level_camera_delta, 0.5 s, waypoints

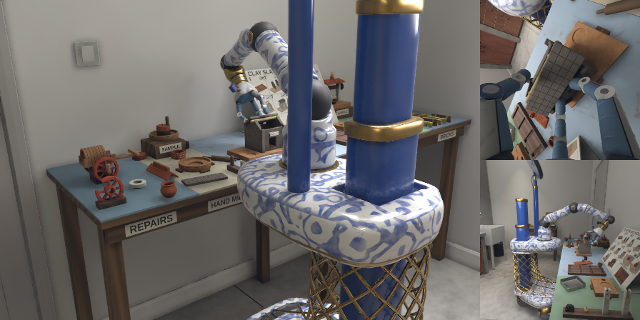R 55 327 1567, 38 77 -51, -46 64 61, 59, tips 0 -59 147, 24 12 148, -23 14 147. Base. Camera 442, -1 29 96, 100 3 0

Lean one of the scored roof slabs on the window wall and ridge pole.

R500500500500500500504t500500500i501505498m495501499 B500500500
